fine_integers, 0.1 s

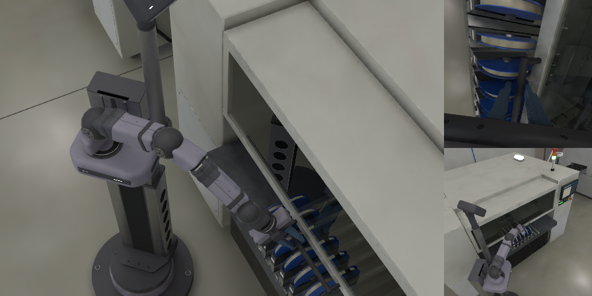R 148 683 1008, -24 54 -81, -58 59 56, 29. Camera 1128 738 2848, -56 -17 -81, -30 95 0
14754,68286,100761,10288,-27698,-9604,2920

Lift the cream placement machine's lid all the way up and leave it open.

14468,68990,99823,10270,-27707,-9691,2920
